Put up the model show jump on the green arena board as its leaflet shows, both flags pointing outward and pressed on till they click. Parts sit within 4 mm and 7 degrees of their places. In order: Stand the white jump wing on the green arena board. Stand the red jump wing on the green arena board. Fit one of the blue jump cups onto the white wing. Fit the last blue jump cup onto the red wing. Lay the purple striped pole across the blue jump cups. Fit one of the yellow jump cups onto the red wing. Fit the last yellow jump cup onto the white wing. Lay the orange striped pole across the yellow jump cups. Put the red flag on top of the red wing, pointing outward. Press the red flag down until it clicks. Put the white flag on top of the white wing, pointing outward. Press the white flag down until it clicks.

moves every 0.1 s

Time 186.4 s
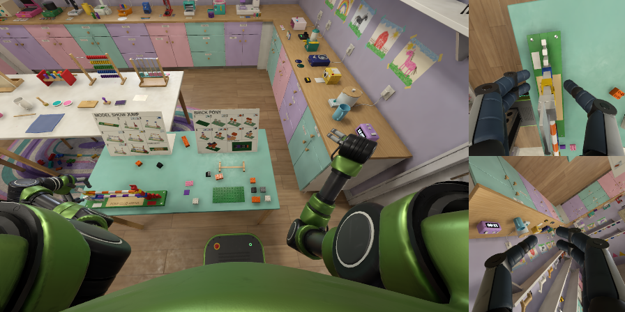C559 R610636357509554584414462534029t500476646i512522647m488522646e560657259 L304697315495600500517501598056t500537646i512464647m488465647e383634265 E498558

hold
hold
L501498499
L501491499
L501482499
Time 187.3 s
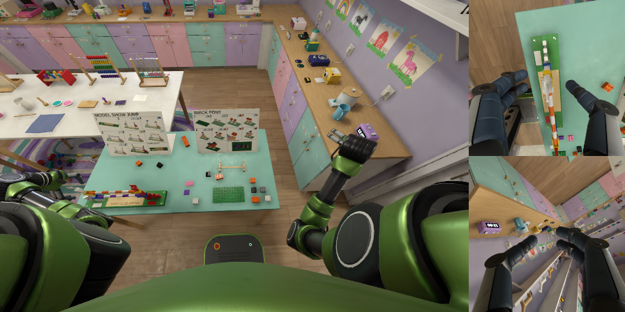C559 R610636357509554584414462534029t500476646i512522647m488522646e559657259 L303683315494600500517501599060t500539646i512462647m488463647e383634265 E498558

L479456482500494500500
L468465474501491500500
L458474467501488500500
L453478463501486500500
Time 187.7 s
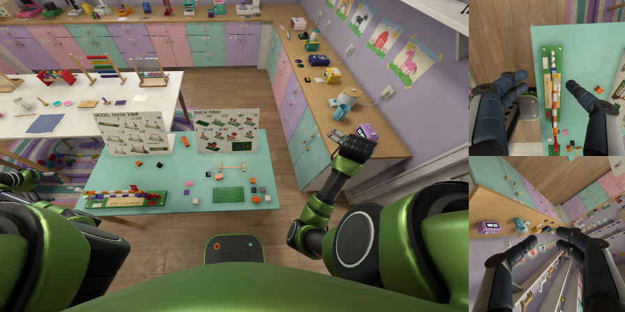C559 R610636357509554584414462533029t500476646i512522647m488522646e559657259 L293670308494600500508500600060t500539646i512462647m488463647e376628263 E498558

L451481461501485501500
L451481461502485501500
L453482462502486501500
L456483464501487501500
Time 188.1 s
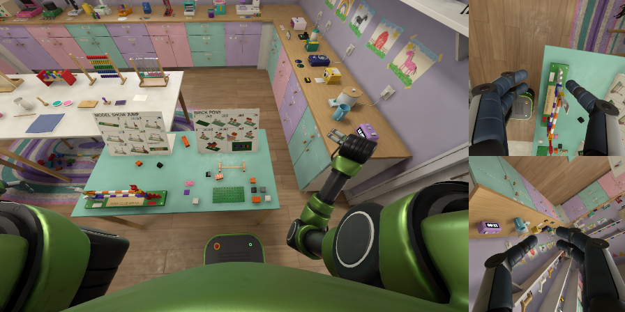C559 R611636357509554584414462533029t500476646i512522647m488522646e560657259 L276664295494600501490498599060t500539646i512462647m488463647e365616258 E498558

L465486471501490501500
L476490479500493501500
L487494488500496501500
hold
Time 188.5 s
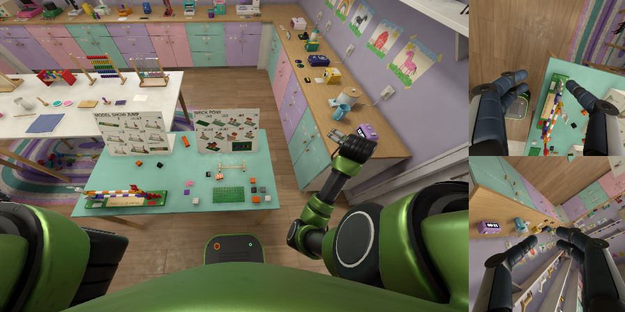C559 R611636357509554584414462533029t500476646i512522647m488522646e560657260 L266660287494600501480498598060t500539646i512462647m488463647e358605255 E498558

L500498498500499501500
hold
hold
hold
